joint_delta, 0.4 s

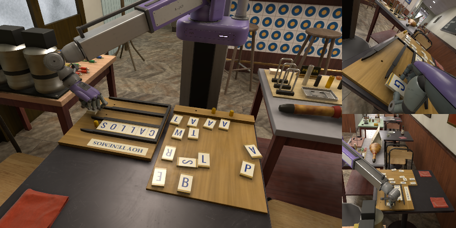R joints 39 73 260 27 -100 -134, 579 -335 32, -1 0 -100, -6 100 0, 14, tips 17 23 105, 18 71 106, 6 33 76, -8 29 69, -17 31 61. Torso joints 683. Base. Camera 1223 161 545, -80 -21 -57, -28 96 3

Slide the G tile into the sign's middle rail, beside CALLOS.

R497499500499500498486t500502499i501496498m500500501r500500498l501500502 B500500500
